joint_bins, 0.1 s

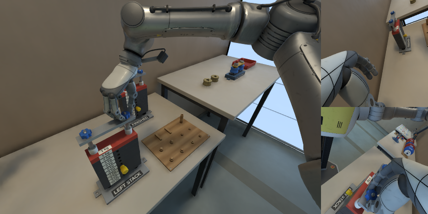R joints 109 47 -78 103 144 -67 -56, 493 32 302, 0 -1 -100, -62 78 -1, 20, tips 15 30 134, 25 66 135, 7 65 135, -11 45 61. L joints 100 106 -76 119 110 -65 12, 536 418 372, -1 0 -100, -91 42 1, 62, tips 12 -12 134, 26 -90 135, 7 -90 135, -11 -43 71. Torso joints 617. Base. Head -11 36. Camera 142 -14 571, 79 -15 -59, -19 -98 0

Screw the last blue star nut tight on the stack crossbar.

142 136 110 145 113 158 171 12 128 128 128 128 128 128 128 128 128 128 128 128 128 128 128 128 128 128 128 151 128 128 128 128 128 128 128 128 128 128 128 128 128 128 128 128 128 128
